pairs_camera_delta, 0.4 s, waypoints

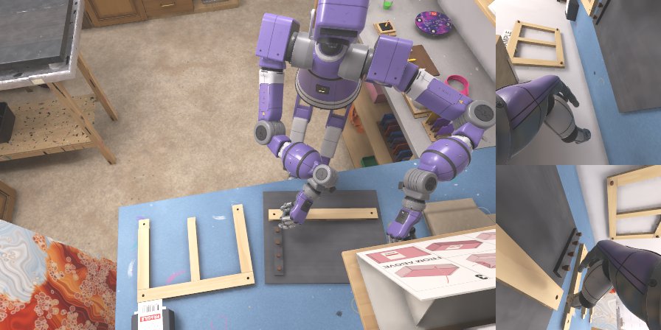R 123 185 1219, -66 27 71, -16 86 -48, 31, tips 15 15 124, 15 79 125, 6 43 74, -10 40 66. L 486 262 1053, 38 88 30, 87 -45 22, 32, tips 15 -15 124, 15 -79 125, 6 -43 74, -10 -41 66. Base. Camera 1230, -4 -50 -87

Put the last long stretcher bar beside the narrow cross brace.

R: position x=+0 y=+0 z=+0 rotation rx=-0.1 ry=+0.1 rz=-0.1 grip=+1 thumb thumb_x=+0 thumb_y=+0 thumb_z=+0 index index_x=+0 index_y=+0 index_z=+0 middle middle_x=+0 middle_y=+1 middle_z=-1 ring ring_x=+0 ring_y=+0 ring_z=+0 | L: position x=+0 y=+0 z=+0 rotation rx=+0.0 ry=+0.0 rz=-0.1 grip=+1 thumb thumb_x=+0 thumb_y=+0 thumb_z=+0 index index_x=+0 index_y=+0 index_z=+0 middle middle_x=+0 middle_y=+0 middle_z=+0 ring ring_x=+0 ring_y=+0 ring_z=+0 | base forward=-69 left=+32 turn_left=+9.3
